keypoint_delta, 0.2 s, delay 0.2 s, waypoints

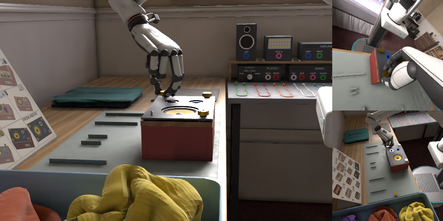R -9 208 1165, -1 100 -1, 74 1 -67, 22, tips 21 44 176, 34 87 178, 9 88 178, -15 61 79, -31 60 72. Base. Camera 347, 0 23 97, 100 2 0

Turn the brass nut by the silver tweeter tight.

R498501499489500466519500534t500499500i500502500m500502500r500499502l500499502 B500500500
